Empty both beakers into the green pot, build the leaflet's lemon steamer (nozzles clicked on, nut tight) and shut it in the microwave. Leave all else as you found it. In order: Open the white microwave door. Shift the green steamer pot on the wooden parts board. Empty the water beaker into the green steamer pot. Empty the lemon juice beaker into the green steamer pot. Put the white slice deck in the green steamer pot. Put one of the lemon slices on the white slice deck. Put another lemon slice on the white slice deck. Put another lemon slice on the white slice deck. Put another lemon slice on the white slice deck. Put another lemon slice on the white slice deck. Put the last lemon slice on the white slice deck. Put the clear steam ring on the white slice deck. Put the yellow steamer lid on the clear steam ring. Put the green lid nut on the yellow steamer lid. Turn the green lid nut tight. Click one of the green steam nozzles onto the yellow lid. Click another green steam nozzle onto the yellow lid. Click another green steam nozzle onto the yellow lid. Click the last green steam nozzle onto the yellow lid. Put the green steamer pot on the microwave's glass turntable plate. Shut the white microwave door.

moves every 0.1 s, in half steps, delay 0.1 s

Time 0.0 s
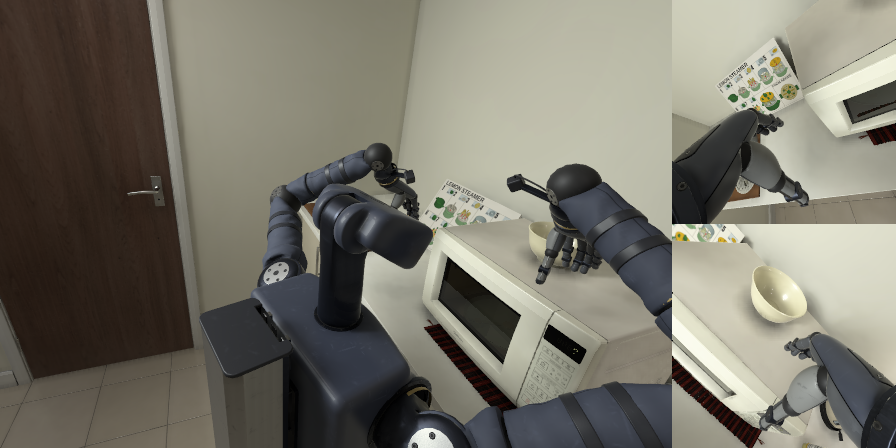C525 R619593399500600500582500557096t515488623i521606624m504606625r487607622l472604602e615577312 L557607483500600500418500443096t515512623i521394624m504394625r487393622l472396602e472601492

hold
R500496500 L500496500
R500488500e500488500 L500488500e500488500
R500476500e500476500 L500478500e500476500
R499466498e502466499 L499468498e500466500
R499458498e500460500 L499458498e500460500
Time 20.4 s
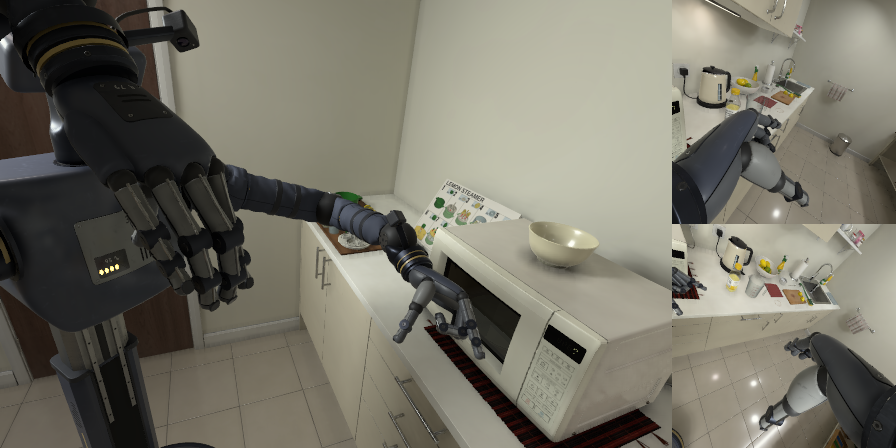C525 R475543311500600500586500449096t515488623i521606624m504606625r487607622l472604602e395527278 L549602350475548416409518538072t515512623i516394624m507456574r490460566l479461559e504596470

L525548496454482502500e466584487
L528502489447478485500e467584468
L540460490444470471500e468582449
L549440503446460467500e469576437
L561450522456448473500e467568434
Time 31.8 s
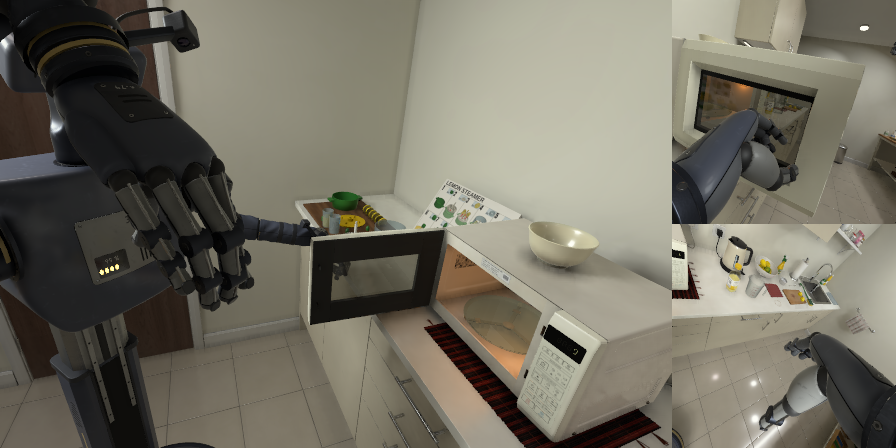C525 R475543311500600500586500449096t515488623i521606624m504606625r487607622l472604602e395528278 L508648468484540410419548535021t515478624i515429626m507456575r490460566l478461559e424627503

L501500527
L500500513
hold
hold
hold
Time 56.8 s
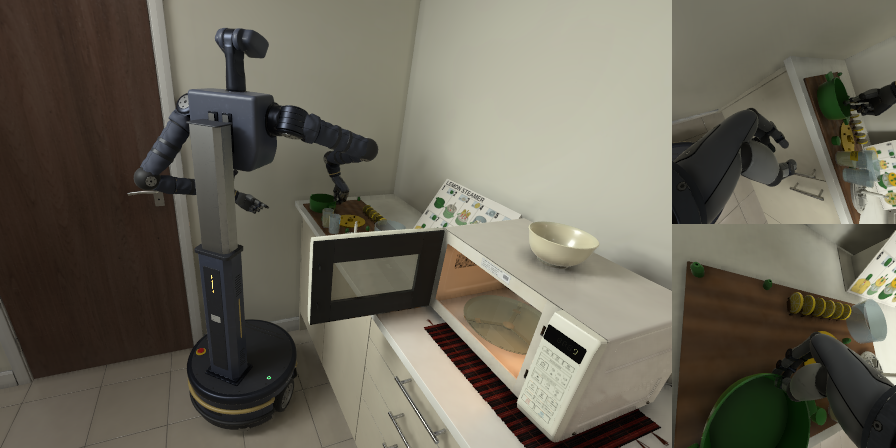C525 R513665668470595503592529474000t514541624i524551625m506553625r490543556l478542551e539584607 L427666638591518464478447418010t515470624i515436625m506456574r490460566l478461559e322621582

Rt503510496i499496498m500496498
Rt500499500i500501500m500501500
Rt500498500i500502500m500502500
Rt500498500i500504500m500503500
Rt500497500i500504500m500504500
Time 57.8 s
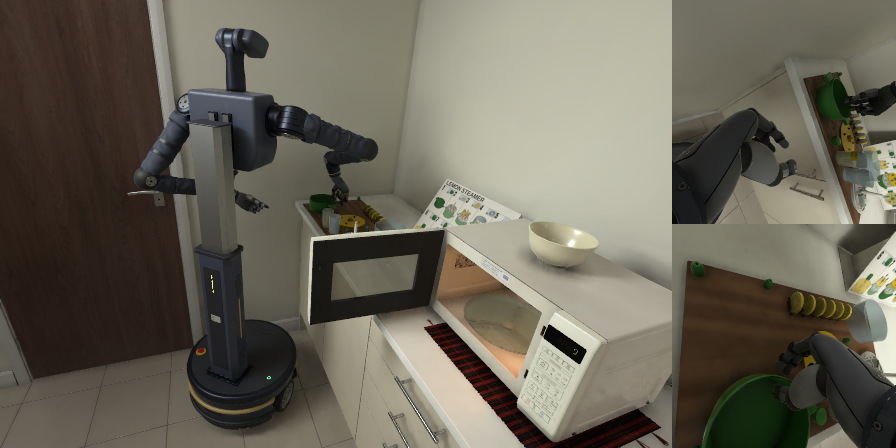C525 R513665668470595502592529474020t514529624i524564625m507565626r490541561l478539555e539584607 L427666638591518464478447418010t515470624i515436625m506456574r490460566l478461559e322621582

R502492499l501500502
R505482497r500500502
R508470489504496498500r500500502l501500502
R511460478505488497500r500500502
R512454455511476494500r500500502l500500502e530464441
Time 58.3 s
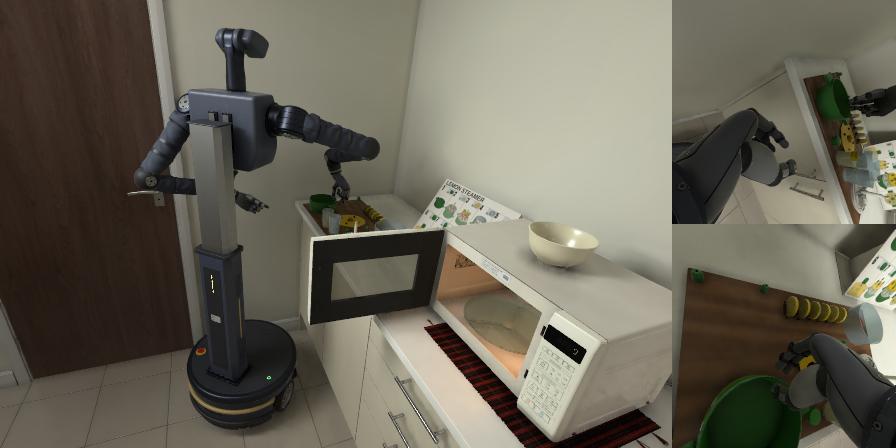C525 R514659666471596503593529478020t515529624i524564625m507565626r490541564l479539558e541581603 L427666639591518464478447418010t515470624i515436625m506456574r490460566l478461559e322621582

R509454432519466492500e536454410
R508454417523458492500r500499501e533456383
R508456412525454491500r500499501e523456365
R507460410525454491500
R508464412524454494500
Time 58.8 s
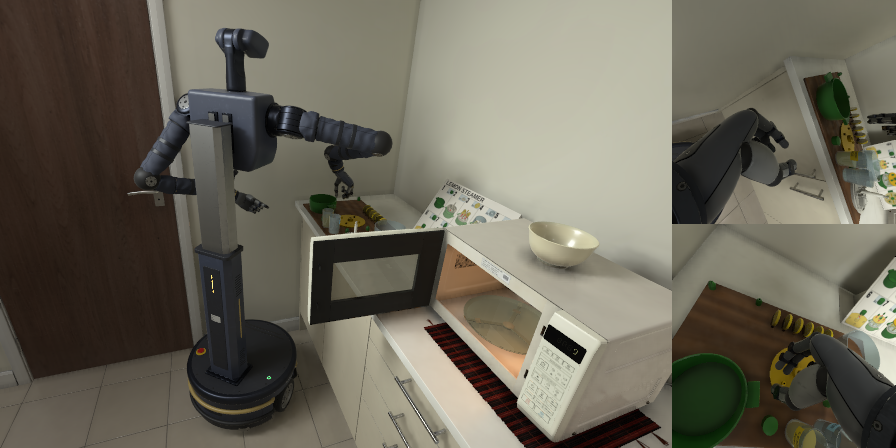C525 R517648647476596512596522516020t515529624i524564625m507565626r490540566l478539560e548571579 L427666638591518464478447418010t515470624i515436625m506456574r490460566l478461559e322621582

R507474415525454496500
R509486418524456498500
R510498417524456503500
R512506416525454509500
R513510414524454512500
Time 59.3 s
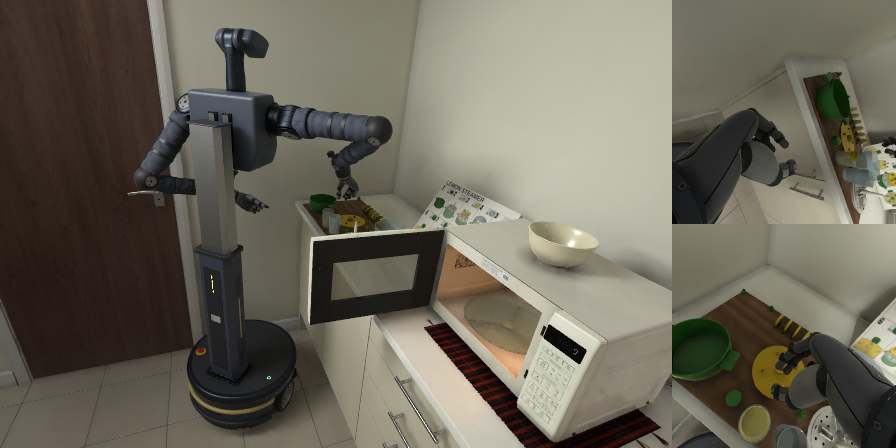C525 R519644625470593523580512558020t515529624i524564625m507565626r490540566l478539560e540553541 L427666638591518464478447418010t515470624i515436625m506456574r490460566l478461559e322621582

R514512411524454512500
R515514413522456511500
R513514418522458511500
R508510439516468509500
R506508460510480506500
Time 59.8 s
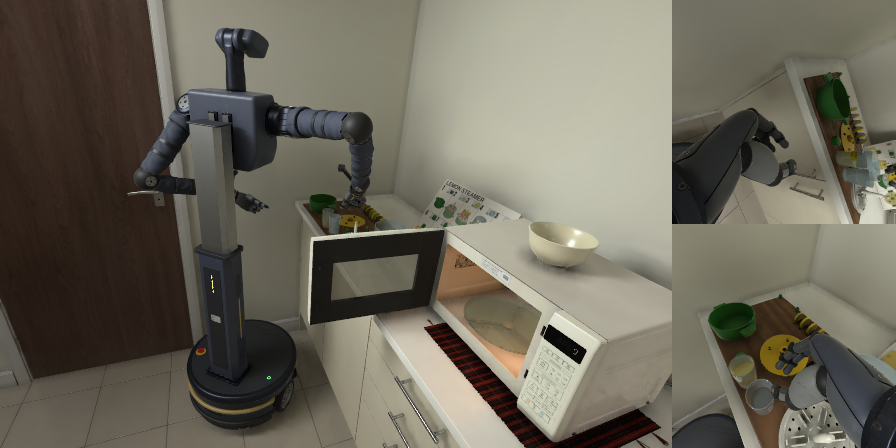C525 R520646601451583525547501588020t515529624i524564625m507565626r490540566l478539560e519550515 L427666638591518464478447418010t515470624i515436625m506456574r490460566l478461559e322621582

R505504484505490504500
hold
R501500502
R500500500500500500500
Rt500495500i500505501m500504500
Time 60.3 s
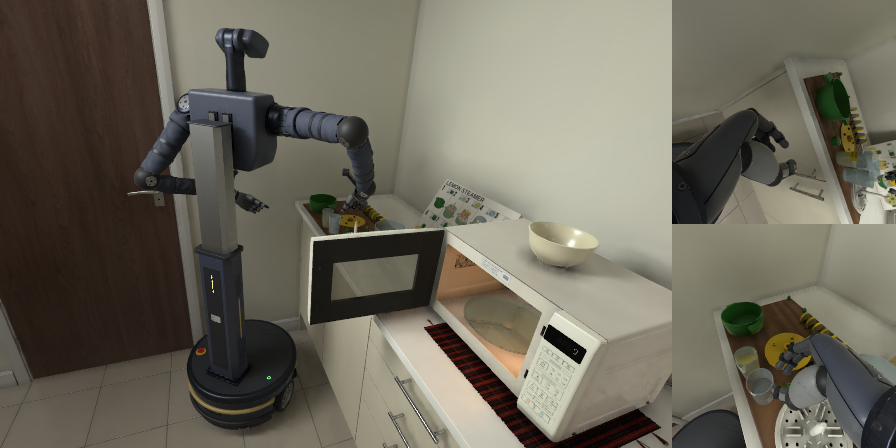C525 R521647599448582525543500590020t515529624i524564625m507565626r490540566l478539560e518552514 L427666639591518464478447418010t515470624i515436625m506456574r490460566l478461559e322621582

Rt500487500i500513501m500513500
Rt500479500i500521500m500520499
Rt500480500i500520500m500520500
hold
hold
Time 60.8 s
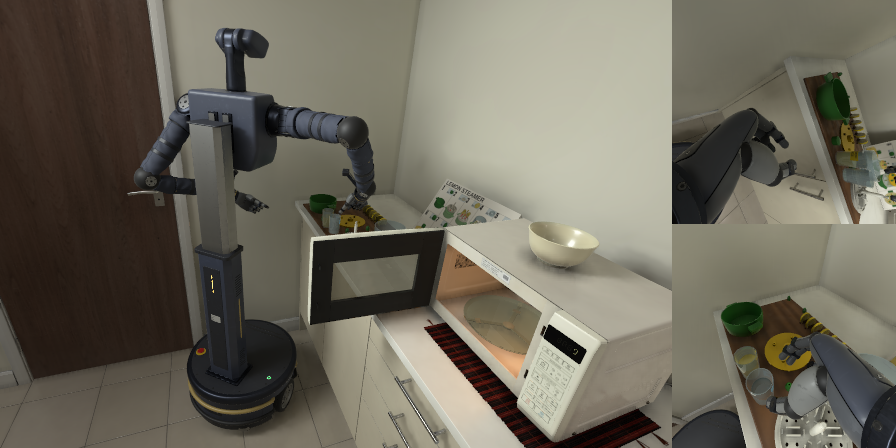C525 R521647599448582525543500590066t515507624i524588626m507587626r490540566l478539560e518552514 L427666639591518464478447418010t515470624i515436625m506456574r490460566l478461559e322621582

hold
Rt500499500
R498500501
R495506503
R489516506
R482528509
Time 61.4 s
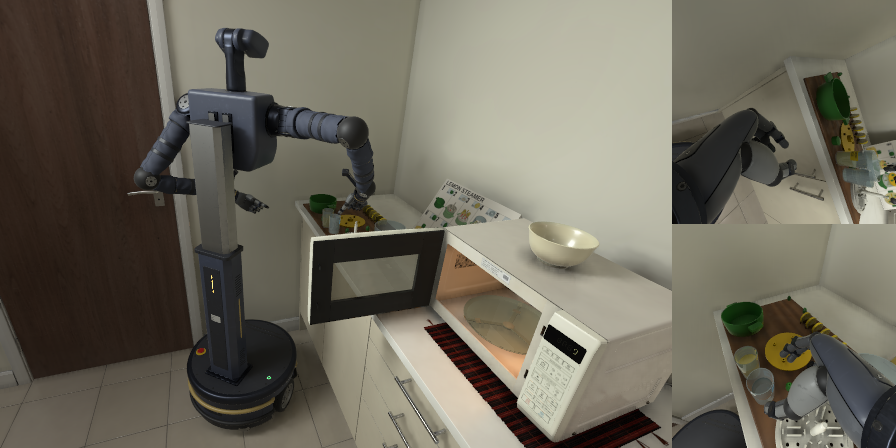C525 R520648599448582525543500590070t515504624i524589626m507589626r490540566l478539560e518552514 L427666638591518464478447418010t515470624i515436625m506456574r490460566l478461559e322621582

R477538512
R475540513
R475536513e514528513
R481526510502498499500e526508523
R488518507e535490531
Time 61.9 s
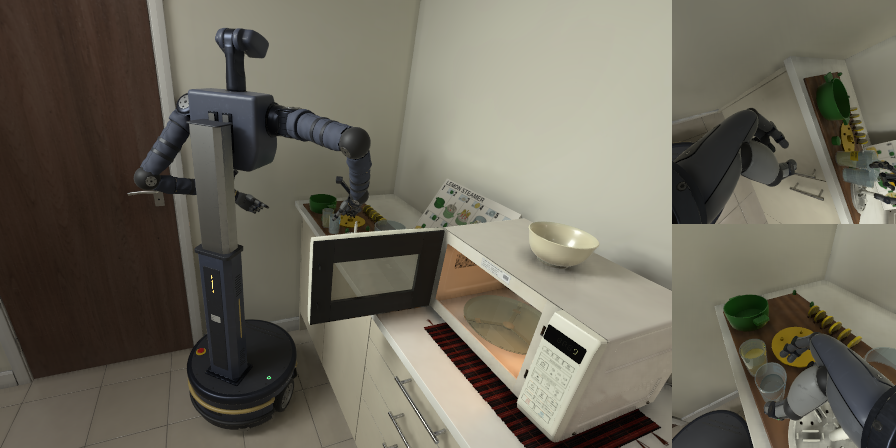C525 R515657603448582525543500590070t515504624i524589626m507589626r490540566l478539560e521560516 L427666638591518464478447418010t515470624i515436625m506456574r490460566l478461559e322621582

R490516503e540486540
R492514502497500499500e540486542
R493512504e533492537
R495510503e524498528
Re511500512
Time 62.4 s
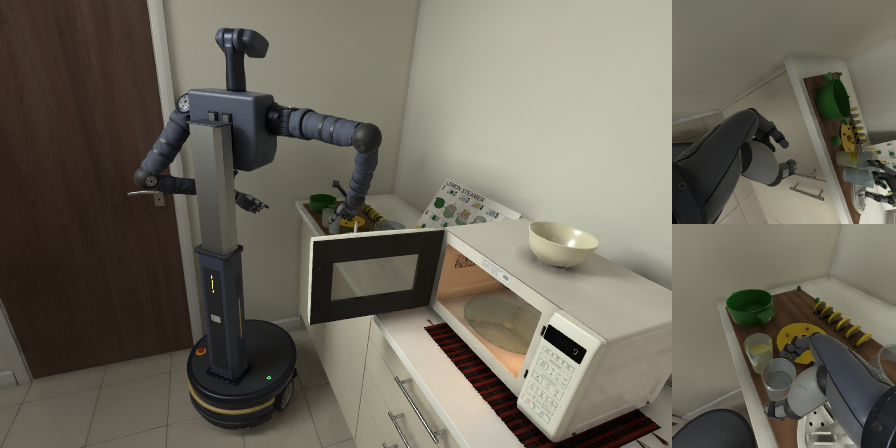C525 R512661604448582524542500591070t515504624i524589626m507589626r490540566l478539560e532557528 L427666639591518464478447418010t515470624i515436625m506456574r490460566l478461559e322621582

hold
hold
hold
hold
R499500503
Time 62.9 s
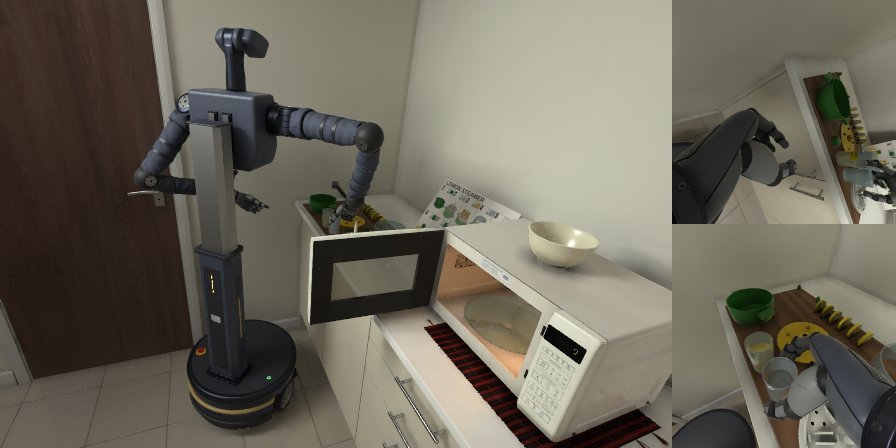C525 R512662604448582524542500591070t515504624i524589626m507589626r490540566l478539560e532557528 L427666638591518464478447418010t515470624i515436625m506456574r490460566l478461559e322621582

hold
R499498503
hold
R500500500
Rt500502500m500498500
Rt500510500i500491500m500490500
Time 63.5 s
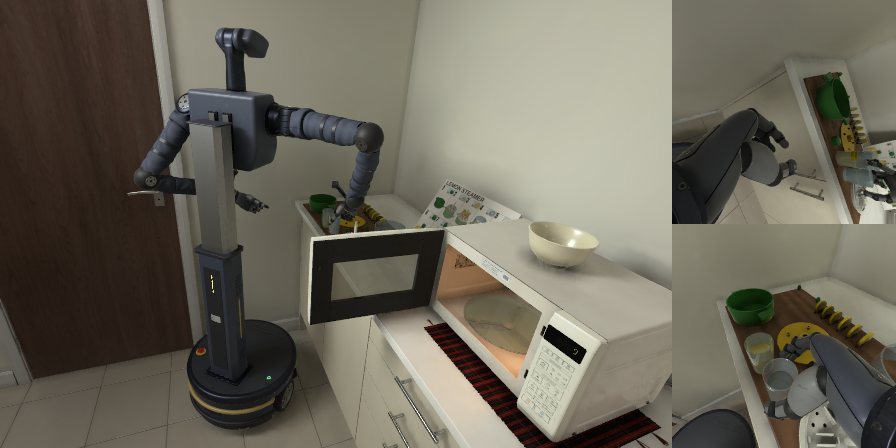C525 R512662604448582524542500591070t515504624i524589626m507589626r490540566l478539560e532557528 L427666638591518464478447418010t515470624i515436625m506456574r490460566l478461559e322621582

Rt500512500i500490500m500488500
Rt500511500i500490500m500488500
Rt500510500i500489500m500488500
Rt500501500i500495500m500497500
Rt500497500m500500499
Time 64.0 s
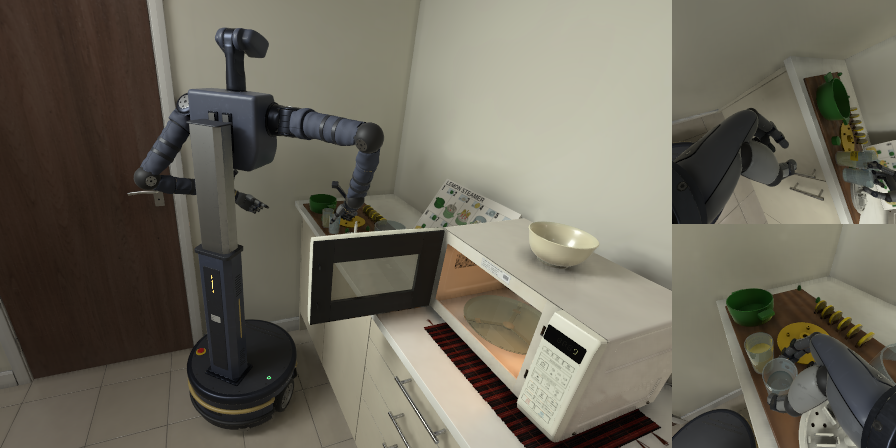C525 R512662604448582524542500591046t515515625i524576626m507576626r490540566l478539560e532557528 L427666638591518464478447418010t515470624i515436625m506456574r490460566l478461559e322621582

Rt501510499i499495499m499494498r500500499l501500499
Rt502525495i499489498m499487496r500500497l501500497
Rt503537490i498483496m499482494
Rt503536489i498483496r500500497
R500492500t503537489i498480495m500480494r500500497l501500497
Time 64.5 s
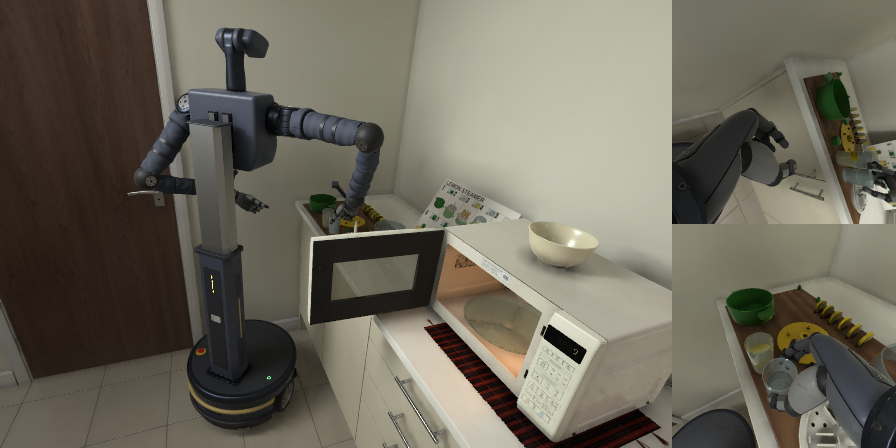C525 R512662604448582524542500591043t515517624i524575626m506574625r490540563l479539557e532557528 L427666638591518464478447418010t515470624i515436625m506456574r490460566l478461559e322621582

R500482500t503536489
R500464500r500500497
R500442500r500501497l500500498
R497422499
R498408501
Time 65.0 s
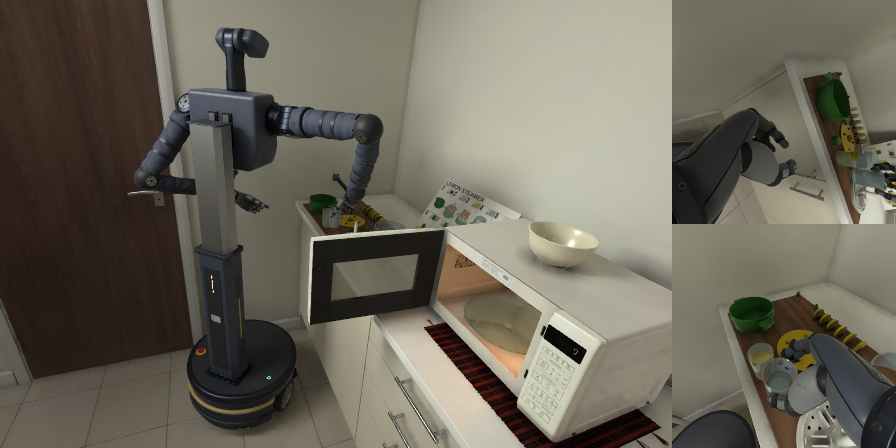C525 R512652604448582524542500591043t515517625i524574626m507574626r490540559l479539554e530550526 L427666638591518464478447418010t515470624i515436625m506456574r490460566l478461559e322621582

R499412514499500498500t503535490i497482496m499481494r500501498l500501498
R500428534499496494500
R501452561496492488500
R502476585493490483500t503533491m499482494r499501499l500501499
R503492600493490479500i499483496
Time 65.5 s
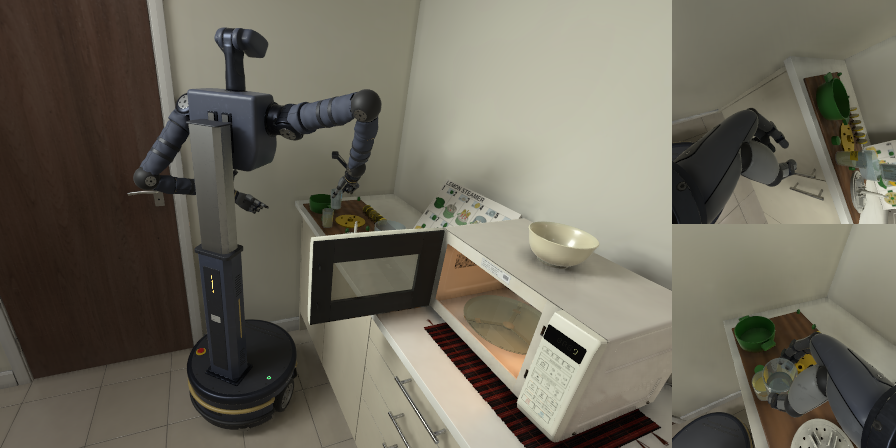C525 R512634613453586520539500592043t515517625i523574626m507574626r490541557l479540551e527533528 L427666638591518464478447418010t515470624i515436625m506456574r490460566l478461559e322621582

R505498606491488475500r500501499l500501500
R503500607491488475500r500501499l500501500
R502506606494488476500
R503516603496488475500t503532491m499483494
R502526601496490475500
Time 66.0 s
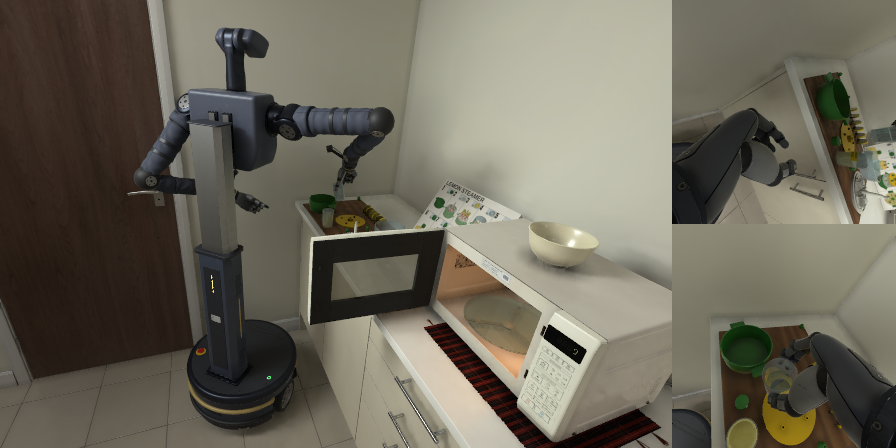C525 R513635641471595508528500596043t515517625i525574626m506574626r490543556l478542551e542547545 L427666639591518464478447418010t515470624i515436625m506456574r490460566l478461559e322621582

R503532598497490477500
R503532596497490477500
R502528576497492481500
R499518553498494488500t502533491
R501508527500496491500
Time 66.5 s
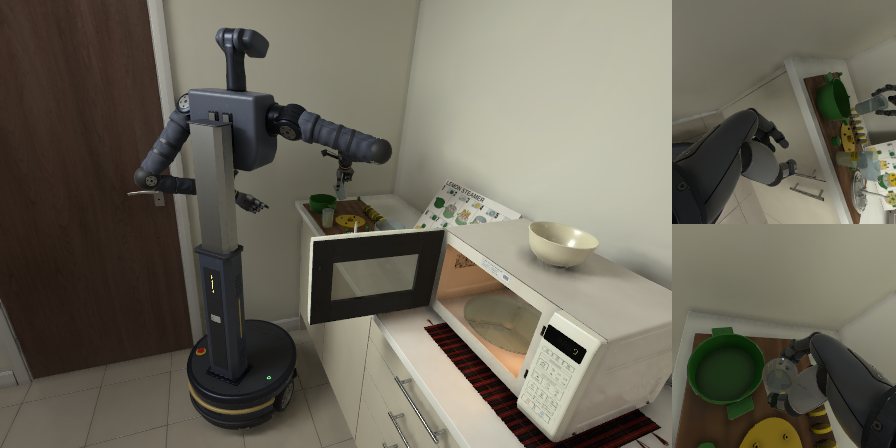C525 R515644664489599502520500598043t515516625i524574626m506574626r490543556l478542551e546575565 L427666639591518464478447418010t515470624i515436625m506456574r490460566l478461559e322621582

hold
R502500499
hold
hold
R498498501
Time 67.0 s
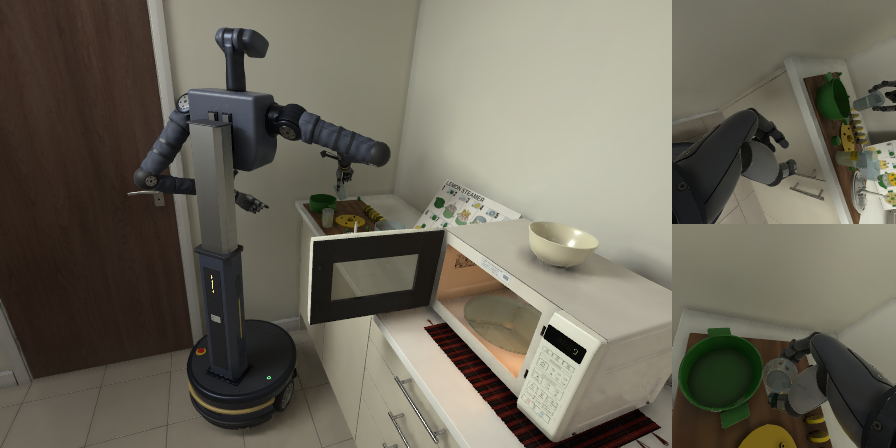C525 R515645666492600502518500598043t515516625i524574626m506574626r490543556l478542551e545579569 L427666638591518464478447418010t515470624i515436625m506456574r490460566l478461559e322621582

hold
hold
R498502501499500494500
R496506502498500488500
R492510502494500476500
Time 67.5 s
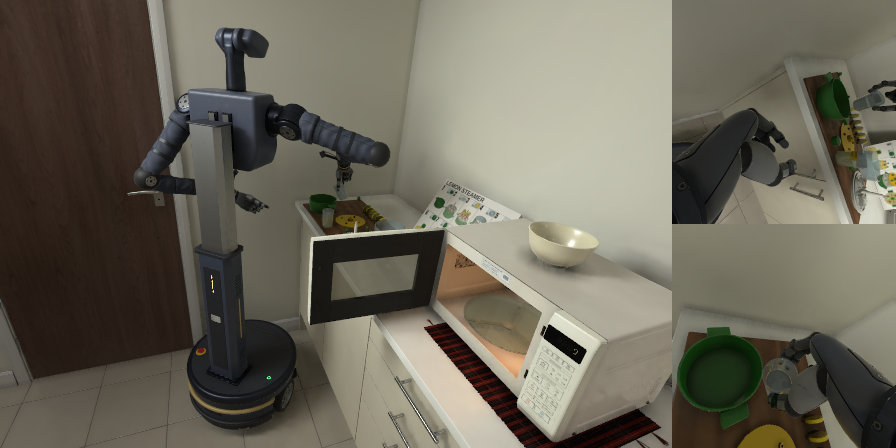C525 R515645666495600501518500598043t515516625i524574626m506574626r490543556l478542551e545579569 L427666638591518464478447418010t515470624i515436625m506456574r490460566l478461559e322621582

R488514502493500465500
R484514504493500461500
R486516503492500459500
R487512505494500463500
R486510503493500465500e482534548
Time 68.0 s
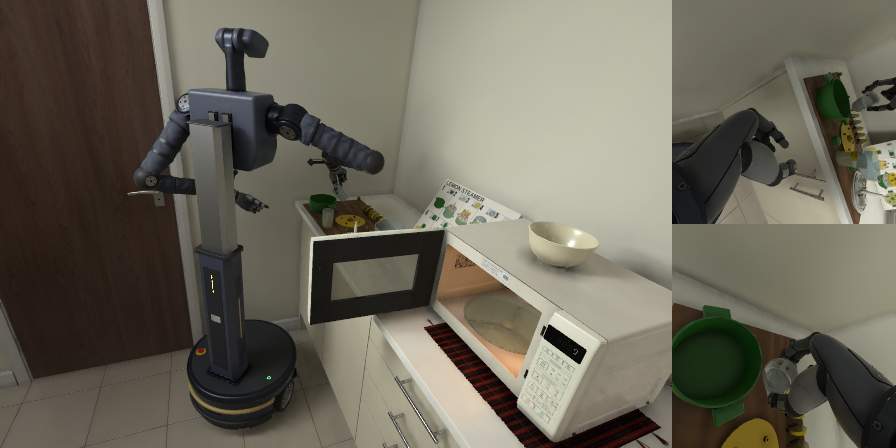C525 R513649667529595494519500598043t515516625i524574626m506574626r490543556l478542551e541592580 L427666639591518464478447418010t515470624i515436625m506456574r490460566l478461559e322621582

R486506503494500467500
R486504503496500471500
R485504501494500472500
R485504501494500472500
R486504503495500473500
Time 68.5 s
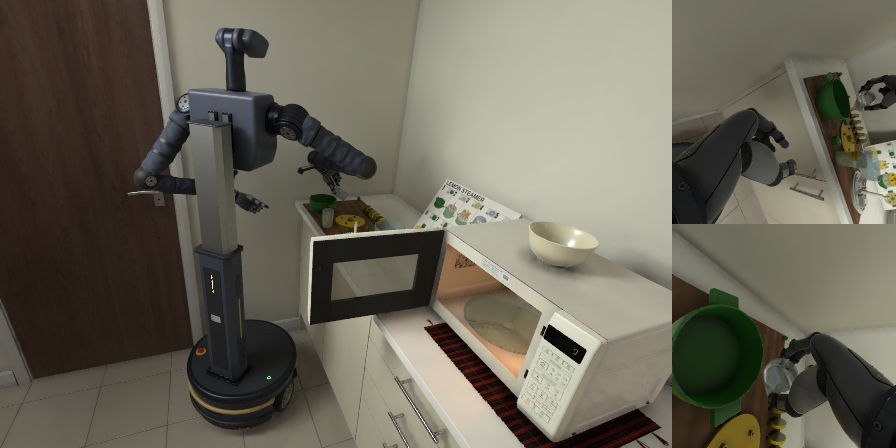C525 R510650668555583489519500598043t515517625i524574626m506574626r490543556l478542551e536600592 L427666638591518464478447418010t515470624i515436625m506456574r490460566l478461559e322621582

R488502502495500473500
R488502502495500473500
R486502503496500475500
R488502502496500475500i497482496m500483495
R488502502496500475500
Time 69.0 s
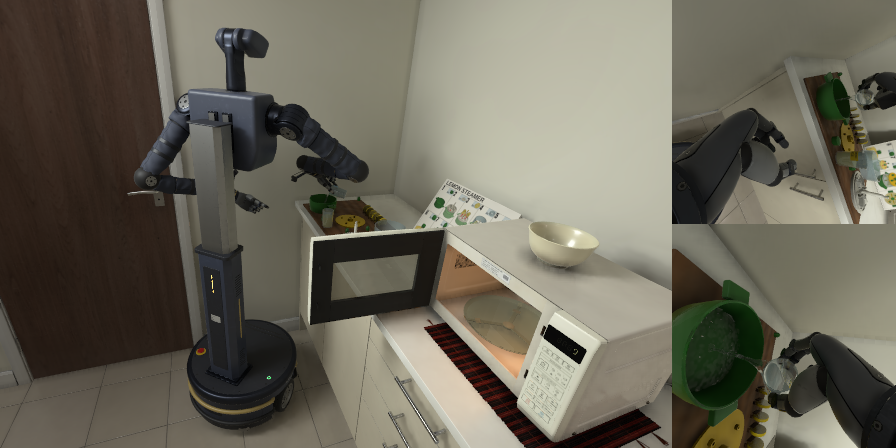C525 R508650668571569486519500598043t515516625i524574626m506574626r490543556l478542551e531605599 L427666639591518464478447418010t515470624i515436625m506456574r490460566l478461559e322621582

R488502502496500475500
R488502502496500475500e478510535
R488502502494500472500
R486502503495500469500e467522527
R481502503495500469500e449554493
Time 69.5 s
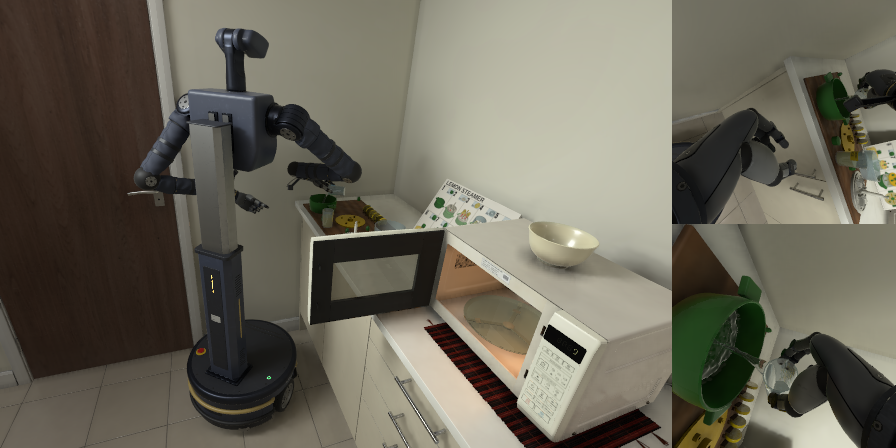C525 R505650669586548483519500598043t515516625i523574626m506574626r490543556l478542551e524608608 L427666639591518464478447418010t515470624i515436625m506456574r490460566l478461559e322621582

R483502502494500467500e441566475
R486502499494500467500e446554479
R487500500495500469500e455538488
R489502501496500475500e467526493
R494502501498500483500e480516497
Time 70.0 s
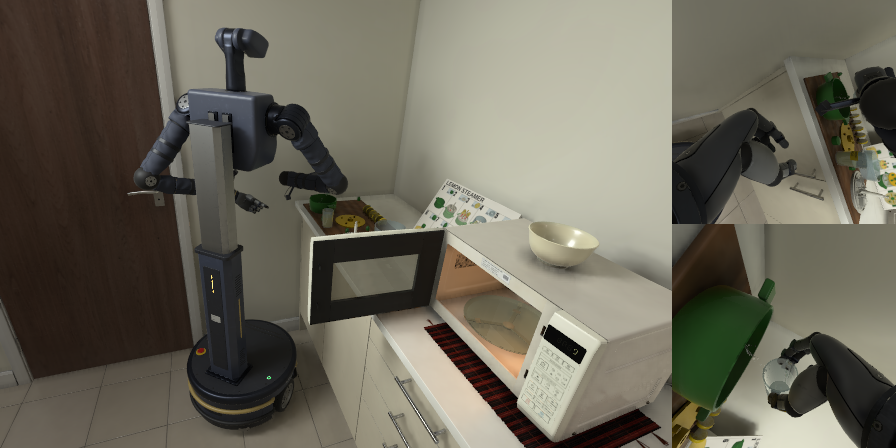C525 R501649669596519481520500598043t515516625i523574626m506574626r490543556l478542551e509623605 L427666638591518464478447418010t515470624i515436625m506456574r490460566l478461559e322621582

hold
R498500501499498498500
hold
hold
hold
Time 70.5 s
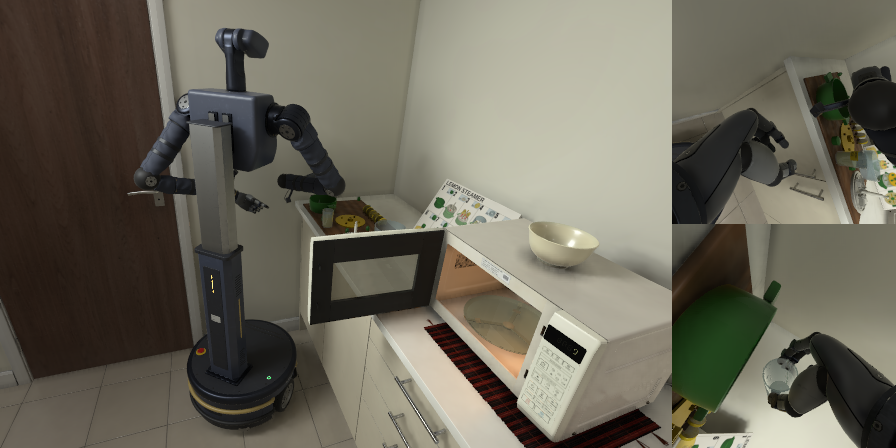C525 R501649669597515481519500598043t515516625i523574626m506574626r490543556l478542551e508623605 L427666638591518464478447418010t515470624i515436625m506456574r490460566l478461559e322621582

hold
R502500499
R504500498503500510500e500506484
R508498498505500522500e500512466
R516498496506500537500e501518443
